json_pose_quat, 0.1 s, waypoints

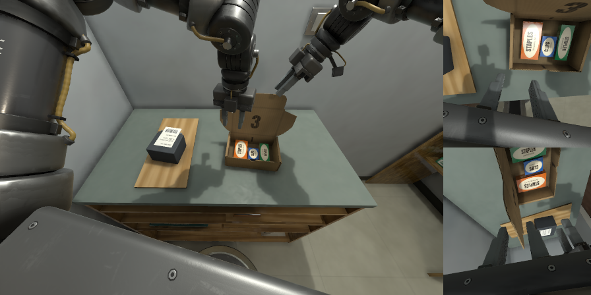R 632 -55 283, -5 50 -86, -100 -10 0, 30. L 502 76 216, 4 -1 -100, -7 -100 0, 40. Base. Head 14 49. Camera 123 18 532, 63 16 -76, 25 -97 0
{"right": {"position": [0.632, -0.055, 0.283], "rotation": [0.174, -0.715, 0.649, 0.194], "gripper": 0.030}, "left": {"position": [0.502, 0.076, 0.216], "rotation": [0.003, 0.999, -0.036, 0.020], "gripper": 0.040}, "base": [0.000, 0.000, 0.000], "head": [0.248, 0.859]}

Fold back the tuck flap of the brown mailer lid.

{"right": {"position": [0.633, -0.055, 0.281], "rotation": [0.172, -0.717, 0.647, 0.194]}, "left": {"position": [0.550, 0.110, 0.219], "rotation": [0.023, 0.942, -0.328, 0.062], "gripper": 0.035}, "base": [0.000, 0.000, -0.001], "head": [0.246, 0.859]}
